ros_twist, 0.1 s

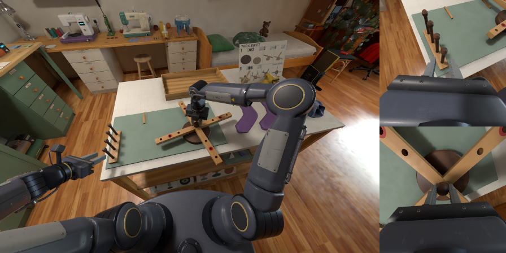R 492 -81 88, 0 0 -100, -35 -94 0, 29. L 325 375 112, 71 -25 -66, -33 -94 0, 34. Base. Camera 47 -6 633, 62 -5 -78, -8 -100 0

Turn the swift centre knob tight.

right_twist: {linear: {x: 0.001, y: 0.005, z: -0.001}, angular: {x: -0.07, y: 0.03, z: -1.92}}
right_gripper: {position: 0.000}
left_twist: {linear: {x: 0.000, y: 0.000, z: 0.000}, angular: {x: 0.00, y: 0.00, z: 0.00}}
left_gripper: {position: 0.034}
cmd_vel: {linear: {x: 0.000, y: 0.000}, angular: {z: 0.00}}
